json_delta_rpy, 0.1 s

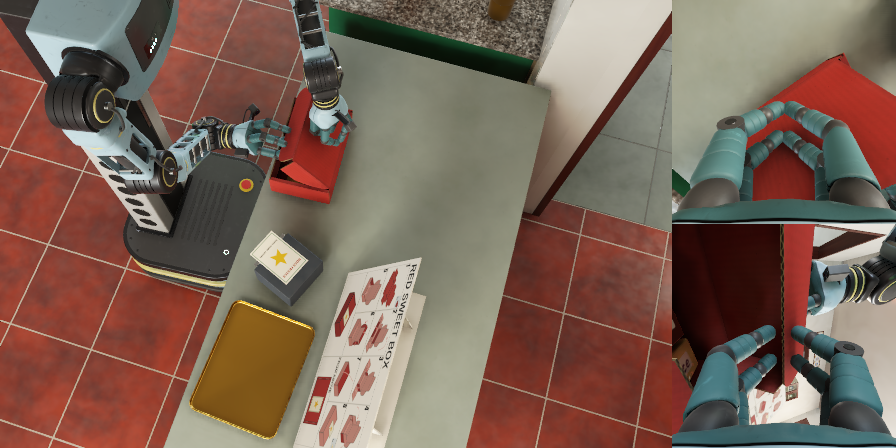R 362 -23 143, 95 -2 32, -32 1 95, 15, tips 19 -16 130, 19 15 129, -19 15 130, -19 -17 132. L 466 16 141, 14 -10 -99, -59 -81 0, 0, tips 19 7 130, 19 -6 130, -19 -7 131, -19 6 129. Base. Camera 657 -760 1685, -8 34 -94, 97 23 0

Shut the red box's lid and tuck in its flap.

{"right": {"position": {"x": -0.6, "y": 0.6, "z": -1.8}, "rotation": {"roll": -0.2, "pitch": 2.9, "yaw": 0.0}, "grip": 0.41, "index": {"index_x": 0.0, "index_y": 4.6, "index_z": 0.3}, "middle": {"middle_x": 0.0, "middle_y": 3.3, "middle_z": 0.1}}}
